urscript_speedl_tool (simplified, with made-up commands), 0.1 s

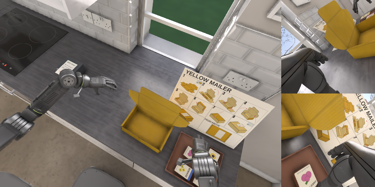R 286 729 129, 19 98 -3, 25 -2 97, 80, tips 13 -7 104, 17 85 105, 4 85 105, -10 86 102, -23 83 88. L -141 709 414, 34 94 6, -92 34 -18, 81, tips 13 10 103, 18 -88 105, 4 -89 105, -10 -90 102, -24 -88 85. Base. Camera 844, 5 87 49, 100 -5 0

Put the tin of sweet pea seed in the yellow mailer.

right: speedl(in_tool([-0.034, -0.013, 0.013, 0.16, 0.04, 0.69]), a=5)
right: rq_move(3)
right: set_thumb([0.000, 0.000, 0.000])
right: set_index([0.000, 0.000, 0.000])
right: set_middle([0.000, 0.000, 0.000])
right: set_ring([0.000, 0.000, 0.000])
right: set_little([0.000, 0.000, 0.000])
left: speedl(in_tool([0.000, 0.000, 0.000, 0.00, 0.00, 0.00]), a=5)
left: rq_move(0)
left: set_thumb([0.000, 0.000, 0.000])
left: set_index([0.000, 0.000, 0.000])
left: set_middle([0.000, 0.000, 0.000])
left: set_ring([0.000, 0.000, 0.000])
left: set_little([0.000, 0.000, 0.000])
set_base([0.000, 0.000, 0.00])
